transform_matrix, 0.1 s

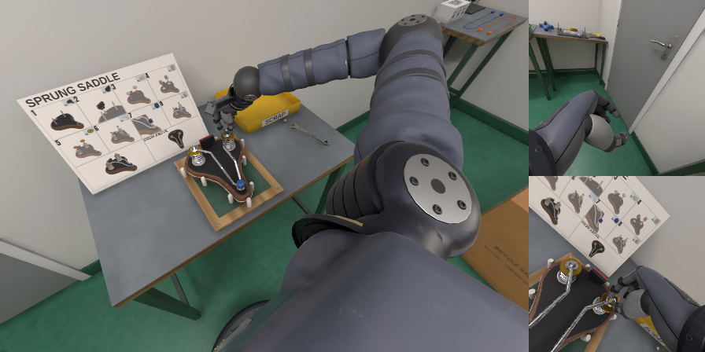R 533 -391 930, 0 0 -100, 100 -9 0, 0, tips 6 39 124, 25 53 125, 6 45 75, -10 40 67, -21 39 59. L 535 303 931, 68 -31 -67, -41 -91 0, 19, tips 15 -23 125, 15 -70 125, 7 -44 74, -10 -41 66, -21 -39 60. Base. Head -50 53. Camera 97 -57 1412, 38 -46 -80, -77 -64 0
right matrix: 0.089 0.996 0.003 0.533 0.996 -0.089 0.002 -0.391 0.002 0.003 -1.000 0.930; gripper: 0.000; thumb: 0.006 0.039 0.124; index: 0.025 0.053 0.125; middle: 0.006 0.045 0.075; ring: -0.010 0.040 0.067; little: -0.021 0.039 0.059
left matrix: 0.607 -0.414 0.678 0.535 -0.276 -0.910 -0.309 0.303 0.745 0.000 -0.667 0.931; gripper: 0.019; thumb: 0.015 -0.023 0.125; index: 0.015 -0.070 0.125; middle: 0.007 -0.044 0.074; ring: -0.010 -0.041 0.066; little: -0.021 -0.039 0.060
base: 0.000 0.000 0.000
head: -0.873 0.934

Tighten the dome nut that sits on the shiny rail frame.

right matrix: 0.089 0.996 0.003 0.534 0.996 -0.089 0.002 -0.391 0.002 0.003 -1.000 0.930; thumb: 0.014 0.044 0.123; index: 0.022 0.048 0.123; middle: 0.006 0.045 0.074; ring: -0.010 0.041 0.067; little: -0.021 0.039 0.058
left matrix: 0.607 -0.414 0.678 0.535 -0.276 -0.910 -0.309 0.303 0.745 0.001 -0.667 0.931; thumb: 0.015 -0.024 0.125; index: 0.014 -0.070 0.125
head: -0.871 0.934
